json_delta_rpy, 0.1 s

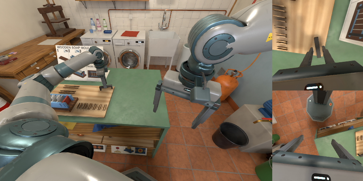R 362 12 1118, 0 0 -100, 0 100 0, 128. L 538 543 913, 0 0 -100, 75 66 0, 40. Camera 127 41 1438, 63 34 -70, 47 -88 0

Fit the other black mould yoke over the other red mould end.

{"left": {"position": {"x": 0.4, "y": -0.5, "z": -6.2}}}
